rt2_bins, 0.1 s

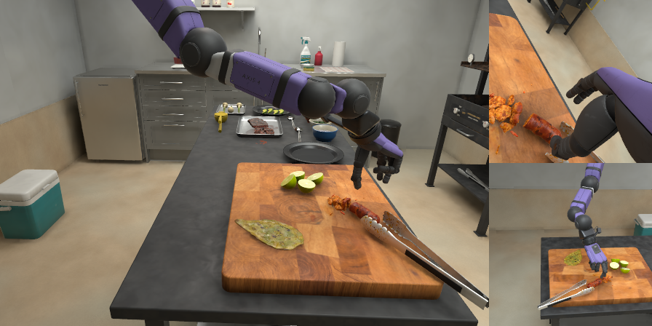R 612 -115 140, 0 0 -100, 87 49 0, 64, tips 15 8 122, 24 87 123, 6 87 123, -9 31 78, -19 33 70. Base. Camera 342 -838 482, -3 92 -39, 100 4 1

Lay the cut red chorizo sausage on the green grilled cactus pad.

0 128 128 121 128 128 128 81 128 128 128 128 128 128 128 128 128 128 128 128 128 128 128 128 128 128
